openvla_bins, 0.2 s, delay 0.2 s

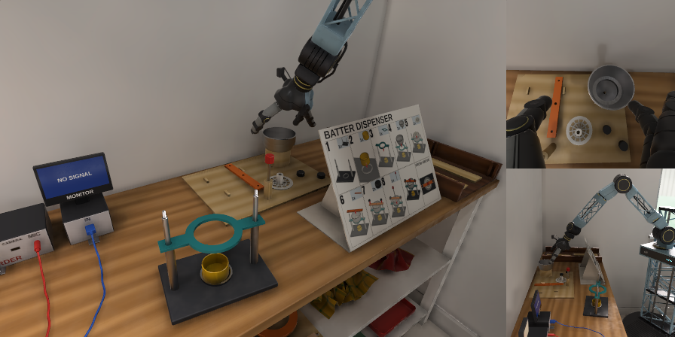R 80 -144 983, -31 50 81, 85 -22 47, 138, tips 0 -82 176, 30 125 157, 0 80 178, -30 122 159. Camera 520, 2 -88 -47

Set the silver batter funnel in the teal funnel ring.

133 124 140 133 137 135 232 128 128 128 128 128 128 128 128 128 128 128 128
